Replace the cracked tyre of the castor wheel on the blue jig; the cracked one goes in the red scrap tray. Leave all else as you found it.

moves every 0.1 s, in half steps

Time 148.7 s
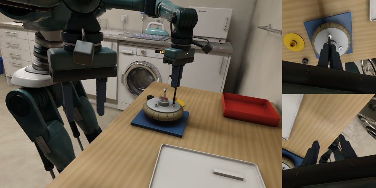C523 R477552340500600500413500450049e405489320 L535560415500600500429500429005e515496486

hold
hold
hold
L500500500500474500500
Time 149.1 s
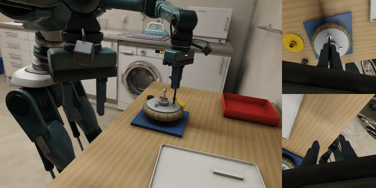C523 R477552340500600500413500450049e405489320 L535561415500600500429500429005e515496486

L500500498500444500500
L498500498500418500500
L498500496500398502500
L500500496500388502500
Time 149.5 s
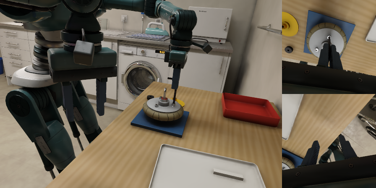C523 R477552340500600500413500450049e405489320 L535561414501600500470500405005e515496486

L500500496502386502500
L500500496502386502500
L502500498500386500500
L502500498500386500500
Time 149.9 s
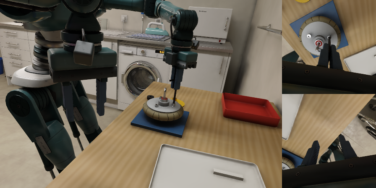C523 R477552340500600500413500450049e405489320 L535561413500600500562500421005e514496485

L502500498500386502500e499492494
L504500498500386502500
L504500500500386500500
L502500500500386500500
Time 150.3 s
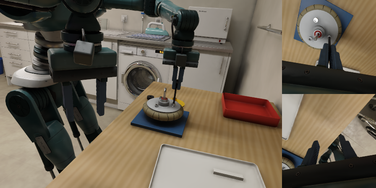C523 R477552340500600500413500450049e405489320 L536561413500600500600500495005e514495484

L504500501500386502500
L504500501500386502500
L502500502502388502500
L502500502502386500500
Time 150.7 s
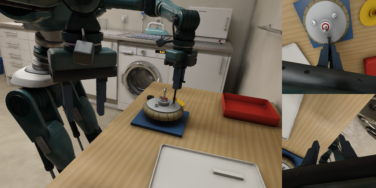C523 R477551340500600500413500450049e405489320 L536561413500600500569500573005e514495484

L500500504500386500500
L500500504500386500500
L500500504500386502500
L499500504500386502500
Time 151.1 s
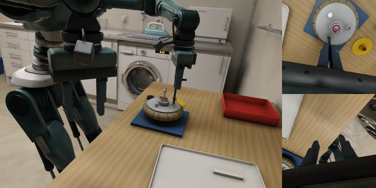C523 R477552340500600500413500450049e405489320 L537561414500600500490500599005e515494485

L499500504500386502500
L498500502500386502500
L496500502502390502500
L496500502500408502500
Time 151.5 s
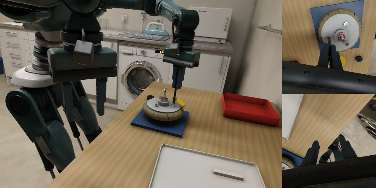C523 R477552340500600500413500450049e405489320 L536561415500600500418500558005e515493485

L498500502500432500500
L500500500500462500500
L500500500
hold
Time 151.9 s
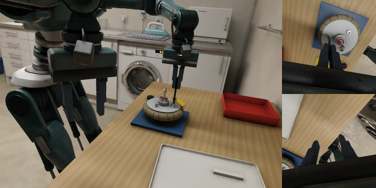C523 R477552340500600500413500450049e405489320 L536561415500600500404500529005e515493486

L500500500500500500500
L500498500
L500490500500504500500
L500482500500512500500
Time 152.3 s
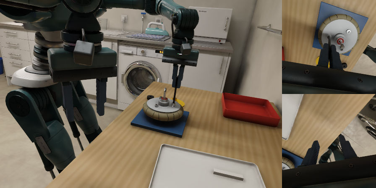C523 R477552340500600500413500450049e405489320 L536560415500600500405500531005e515493486

L500480500500526500500
L502482498500546500500
L502482498500574500500
L502482498500598500500
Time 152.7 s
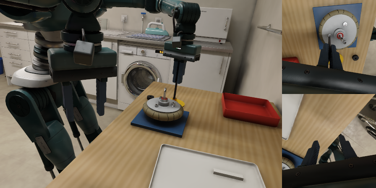C523 R477552340500600500413500450049e405489320 L536556415500600500427500569005e515491486

L496488497500608498500
L489496493500610498500
L479500491500610500500
L469500490500610500500
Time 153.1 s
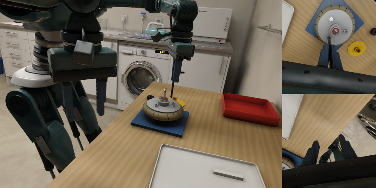C523 R477552340500600500413500450049e405489320 L533555413500600500502500600005e515491485

L461500491498610500500
L459500491498610500500
L461500491500610500500
L463500491500608500500
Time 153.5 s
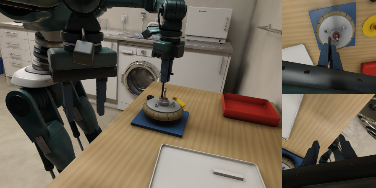C523 R477552340500600500413500450049e405489320 L524554411500600500575500566005e515491485

L469500494498608500500
L479500495498610500500
L490500497500610500500
L494500499500610498500
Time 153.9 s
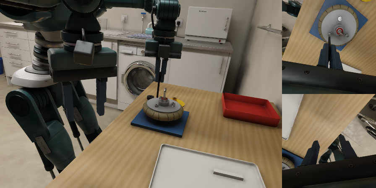C523 R477552340500600500413500450049e405489320 L520555410500600500599500488005e514492484

L496500500498610498500
L496500502498610500500
L496500502500610500500
L499500504500610500500
